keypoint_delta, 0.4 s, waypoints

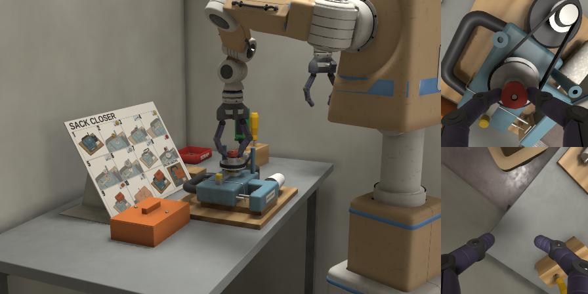R 330 265 1781, 0 100 0, -98 0 -22, 47, tips 0 -32 146, 0 32 147. L 33 375 1532, 0 100 0, 98 0 22, 24, tips 0 21 145, 0 -20 146. Base. Camera 512, 0 23 97, 100 0 0

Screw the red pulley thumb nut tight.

R500500499505500502496499500t500500500i500500500 L501499500486501487513501512t500487495i500522492 B500500500
